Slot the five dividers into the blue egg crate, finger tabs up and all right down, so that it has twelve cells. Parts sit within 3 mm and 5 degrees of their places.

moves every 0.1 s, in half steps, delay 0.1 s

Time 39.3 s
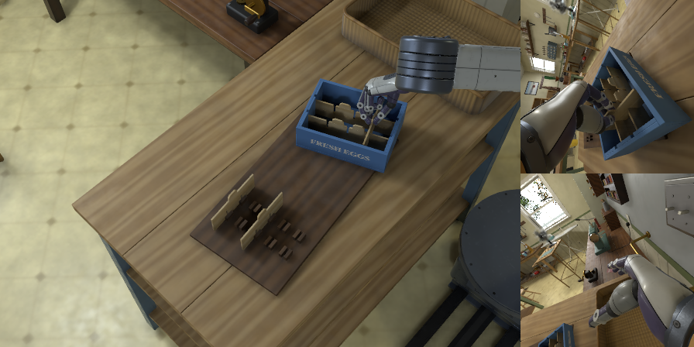C557 R612726571417546470468504595096t515488623i521606624m504606625r487607622l472604602e715750603 L549798481477589460591505459000t515460624i524446625m506446625r490457556l479460552e557700433

L500520502
L500514500
L500508500
hold
hold
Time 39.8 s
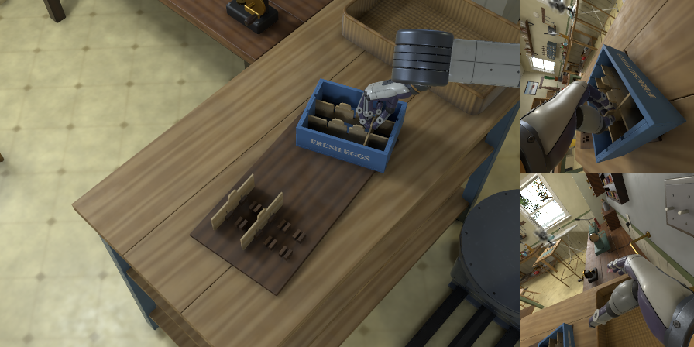C557 R612726570417546469468504595096t515488623i521606624m504606625r487607622l472604602e716750603 L549802482477589460591505459000t515460624i524446625m506446625r490457556l479460552e556701438

hold
L500500500t501491497i499505498m500504498l500501501
L500496500t501497499i500502499m500501499
L500480500t500501500i500499500m500499500l500499500
L498458498t500503500i500497500m500497500l500499500
L490438492500502500500t500505500i500495500m500495500
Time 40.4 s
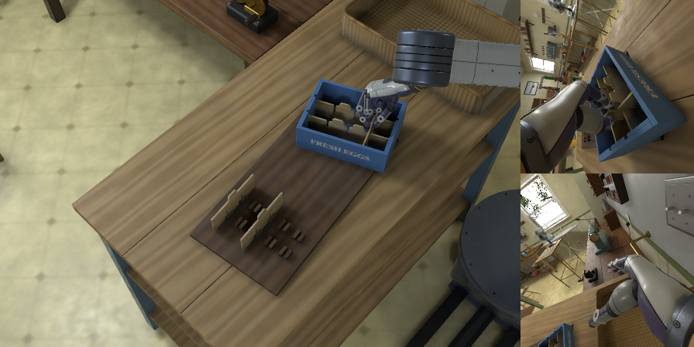C557 R612726571417546469468504595096t515488623i521606624m504606625r487607622l472604602e716750603 L549799482477589460591505458002t515462624i524445625m506444625r490457556l478460553e556700436

L480432479t500514500i500486500m500486500r500502503l500500502
L455452458500504500500t500512500m500488500r500501503
L431478438500508502500r500502506l501501505e539522376
L424496431500510502500r500501504e544522390
L424502433500510500500l501501504e545502418
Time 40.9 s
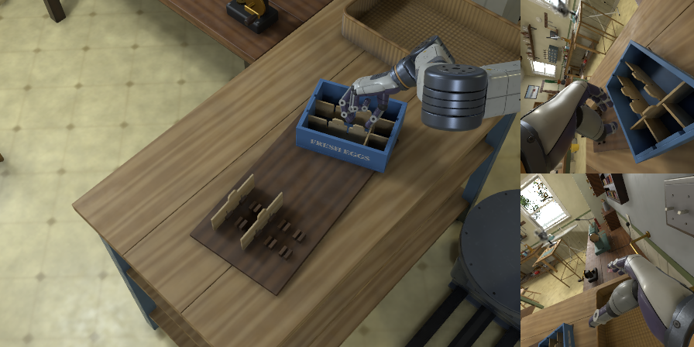C557 R612726570417546469467504594096t515488623i521606624m504606625r487607622l472604602e716750603 L538787471475589461589505454029t515475624i524431625m506431625r490459561l478461556e564698412

L424502433500508500500r500500502e541474449
L422502432500508502500r500500502e536456473
L421500430500508502500i499500500r500500502e530454486
L421502426500508500500r500500502e525464491
L419502426500510500500e519476492
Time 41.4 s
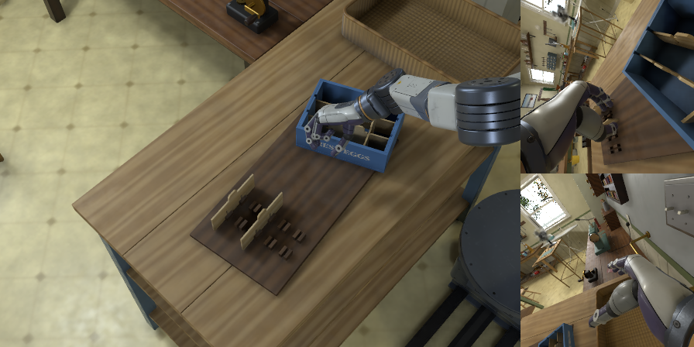C557 R612726571417546469468504595096t515488623i521606624m504606625r487607622l472604602e716750603 L517788453472589464585505447030t515476624i524431625m506430625r490459564l479461559e574691399

L421502428500510502500r500501501e511488494
L421500430502508502500
L421502430502508500500
L426502435500508500500
L431502440500508502500
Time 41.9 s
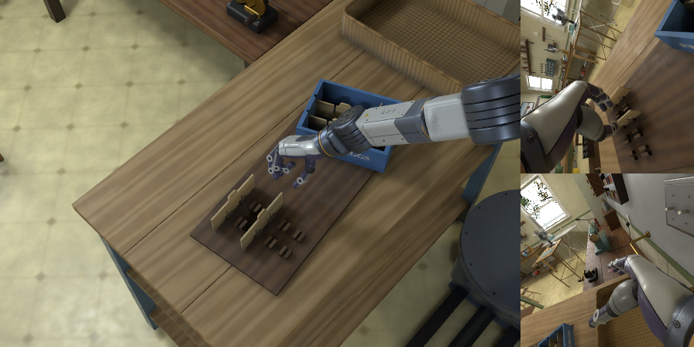C557 R612726570417546469468504595096t515488623i521606624m504606625r487607622l472604602e716750603 L495788433469589467580505440030t515476624i523431625m506430625r490460566l479461559e576688398

L441506448500508502500
L453510458
L471518475500502500500
L485520487500502500500
L495516495
